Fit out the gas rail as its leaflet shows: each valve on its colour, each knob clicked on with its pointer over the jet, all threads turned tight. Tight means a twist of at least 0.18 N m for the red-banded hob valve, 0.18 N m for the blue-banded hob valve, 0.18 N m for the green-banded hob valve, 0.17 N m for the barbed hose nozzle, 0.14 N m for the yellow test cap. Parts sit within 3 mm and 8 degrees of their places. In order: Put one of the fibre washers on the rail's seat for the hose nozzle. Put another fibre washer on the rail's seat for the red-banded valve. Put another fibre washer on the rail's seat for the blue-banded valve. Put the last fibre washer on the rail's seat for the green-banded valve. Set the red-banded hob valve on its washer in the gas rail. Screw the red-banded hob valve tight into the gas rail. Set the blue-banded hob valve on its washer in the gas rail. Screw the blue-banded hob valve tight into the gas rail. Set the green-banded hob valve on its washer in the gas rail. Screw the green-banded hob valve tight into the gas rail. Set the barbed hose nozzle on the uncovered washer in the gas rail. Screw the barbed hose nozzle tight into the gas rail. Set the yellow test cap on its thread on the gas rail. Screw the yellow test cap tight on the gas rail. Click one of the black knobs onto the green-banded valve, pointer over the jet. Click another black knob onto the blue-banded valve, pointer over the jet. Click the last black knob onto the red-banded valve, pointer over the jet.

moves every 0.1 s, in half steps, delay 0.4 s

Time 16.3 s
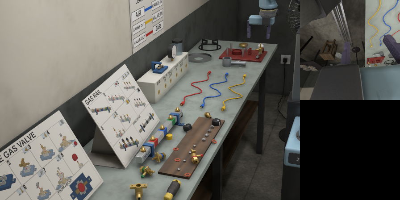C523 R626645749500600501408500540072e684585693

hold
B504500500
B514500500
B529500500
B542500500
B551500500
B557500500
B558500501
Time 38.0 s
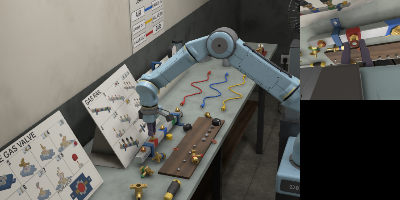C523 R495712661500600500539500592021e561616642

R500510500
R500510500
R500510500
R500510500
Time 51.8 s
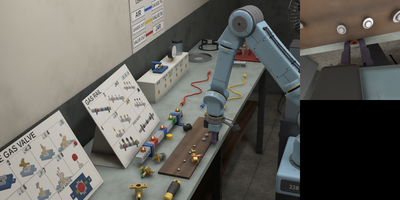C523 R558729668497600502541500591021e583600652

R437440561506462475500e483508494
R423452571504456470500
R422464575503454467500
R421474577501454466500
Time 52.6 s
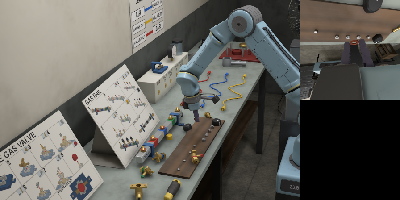C523 R541709686520597509502490599021e580602650

R454520542497480484500
R471528528497488491500
R487522513499494496500
R497514503
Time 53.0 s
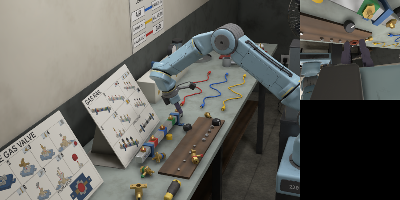C523 R526706700538591515473495596021e566619654

R500508500500500500500
hold
hold
hold
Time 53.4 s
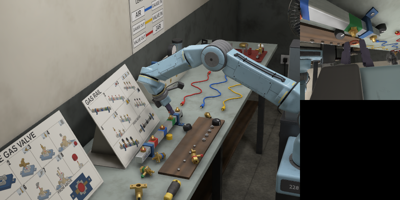C523 R519711707544588518463500593021e558632657

R500502500
R498506499
hold
hold
hold
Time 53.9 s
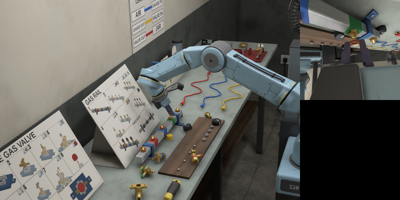C523 R519712707544588518463500593021e558633657

hold
R502502501
hold
R499504502
R499506502
R500510500
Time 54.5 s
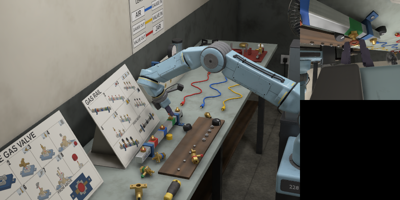C523 R519713707544588518463500593021e558634657

R500510500
R500512500
R500512500
R500512500
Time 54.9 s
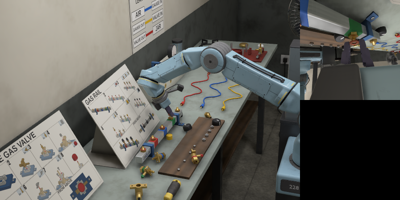C523 R519713707544588518463500593021e558634657

R500510500
R500500500
hold
hold
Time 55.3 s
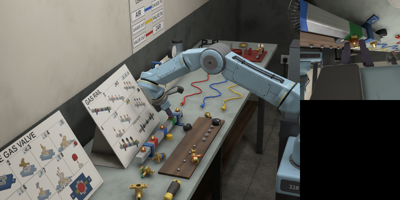C523 R519716707544588518463500593021e557635658

hold
hold
hold
R500500500500500500508
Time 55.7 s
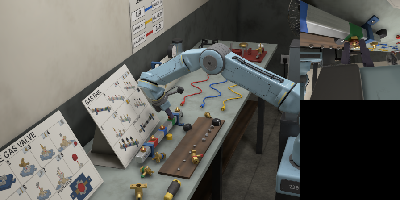C523 R519716707545588518463500593021e557635657

hold
hold
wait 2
R499496497
R498492493
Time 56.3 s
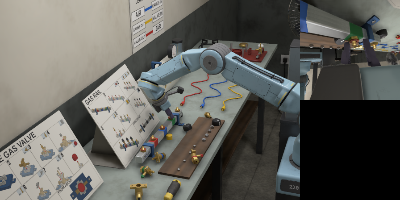C523 R519716707545588517463500593029e557635658

R496478473501512504500
R498462451502530511494
R503458427504552518500
R513472411505570523493
R519486407503580522500
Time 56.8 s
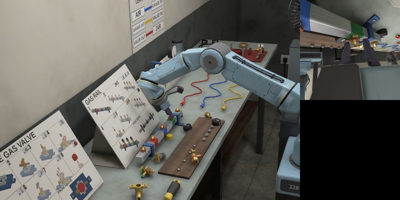C523 R518714705544588516466500594029e558633656

R521494408501582517500
R521498412496582511500
R521500412493584508500
R521502414492584506500e529460484
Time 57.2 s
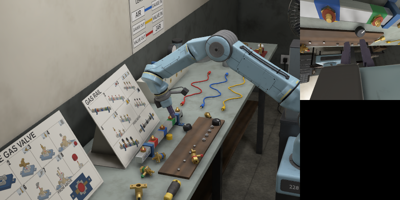C523 R520708689535593503506494600022e562622652

R521504412489586501500
R522510410484584497500
R524516405484580492500
R521526418484564490500
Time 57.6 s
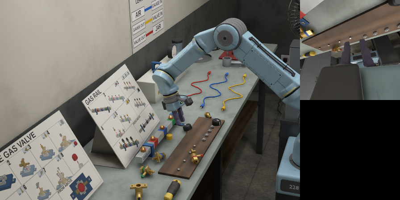C523 R525707670523596482564499577022e568610646

R513534441487544494500
R507532467493522496500
R503520484
R500510494500500500500
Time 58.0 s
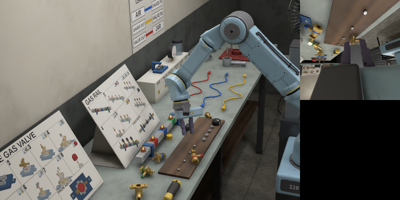C523 R529710650509593463596501527022e573603642

R500504500
hold
hold
R502510494
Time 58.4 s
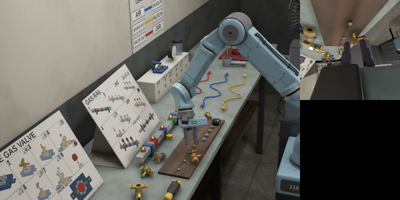C523 R531715644506591458599499512022e571604641

R504520489
R506528487
R508528488
R507522492
R506512496500500500478
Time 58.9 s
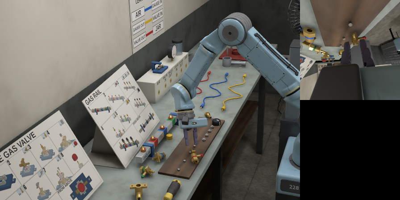C523 R531716643505591458599500513022e571604641

R504504499
hold
hold
R500500500
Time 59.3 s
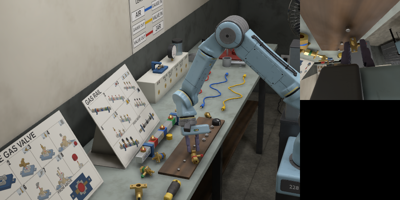C523 R533722640506591458599500513022e569607641

hold
hold
R500492500
R497484501499498504500
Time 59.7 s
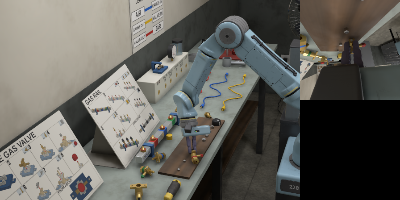C523 R533723640506591458599500513007e569607641

R484468509494478517500
R471458518490456530500
R460458525489438545500
R456466525488428555500e536510569
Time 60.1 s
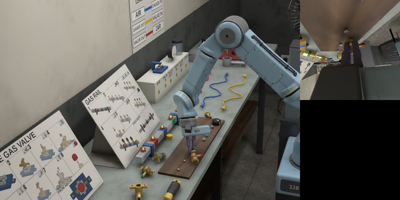C523 R533722640506591458599500513007e569606641

R458472526488426559500e534520575
R458474526492426563500e533524572
R461476523495428564500e532526568
R461476521499428567500e530532567
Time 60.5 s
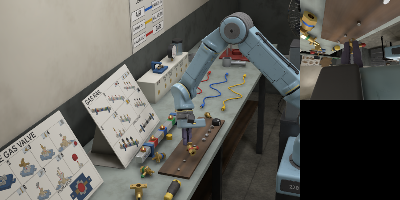C523 R527714644499589454589522540007e574605647

R461476523500430570500e530538567
R461476523502432570500e529544565
R460478525505434571500e528550562
R460476525507436572500
